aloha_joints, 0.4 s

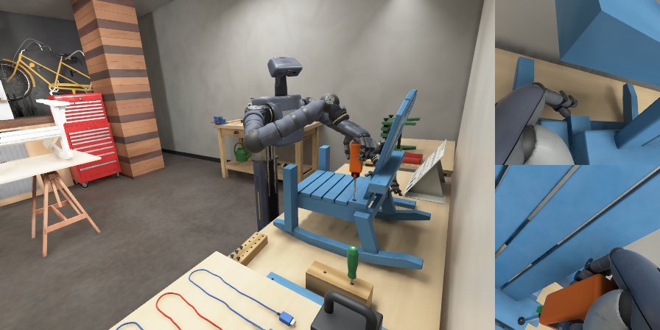R joints 74 44 -55 99 55 -85 30, 619 -217 399, 5 -9 -99, 97 22 3, 37, tips 15 20 125, 21 71 126, 5 74 125, -14 64 121, -27 68 109. L joints 46 42 -66 92 63 -26 88, 599 67 202, 4 -92 -40, -91 -19 36, 96, tips 18 22 119, 21 -104 125, 4 -97 126, -17 -140 103, -37 -120 88. Torso joints 721. Base. Camera 1036 -1052 664, -75 59 -30, 63 77 -7
[0.805, 0.740, -1.149, 1.609, 1.093, -0.456, 1.543, 1.00, 0.018, 0.022, 0.119, 0.021, -0.104, 0.125, 0.004, -0.097, 0.126, -0.017, -0.140, 0.103, -0.037, -0.120, 0.088, 1.292, 0.760, -0.962, 1.729, 0.961, -1.490, 0.529, 0.39, 0.015, 0.020, 0.125, 0.021, 0.071, 0.126, 0.005, 0.074, 0.125, -0.014, 0.064, 0.121, -0.027, 0.068, 0.109, 0.721, 0.000, 0.000, 0.000]

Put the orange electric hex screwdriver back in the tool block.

[0.803, 0.738, -1.148, 1.607, 1.089, -0.453, 1.543, 1.00, 0.016, 0.019, 0.120, 0.021, -0.106, 0.125, 0.004, -0.097, 0.126, -0.016, -0.140, 0.103, -0.037, -0.120, 0.088, 1.287, 0.759, -0.963, 1.724, 0.957, -1.484, 0.527, 0.23, 0.016, 0.049, 0.116, 0.021, 0.056, 0.122, 0.005, 0.060, 0.121, -0.014, 0.063, 0.120, -0.027, 0.068, 0.109, 0.721, 0.000, 0.000, 0.000]
